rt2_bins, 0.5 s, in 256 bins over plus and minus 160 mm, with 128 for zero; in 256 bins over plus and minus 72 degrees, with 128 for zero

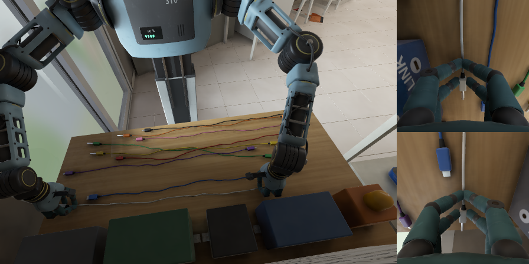R 518 -413 30, 0 0 -100, 100 -5 0, 0, tips 19 -3 130, 19 6 131, -19 12 130, -19 -11 130. L 548 284 30, 0 0 -100, -100 4 0, 0, tips 18 3 129, 19 -6 130, -19 -12 130, -19 12 130. Base. Camera 741 42 674, -59 4 -81, 13 99 -4

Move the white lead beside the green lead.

0 63 123 168 128 128 129 255 128 128 128 128 128 128 128 128 128 128 128 128 60 123 168 128 128 129 254 128 128 128 128 128 128 128 128 128 128 128 128 128 128 128
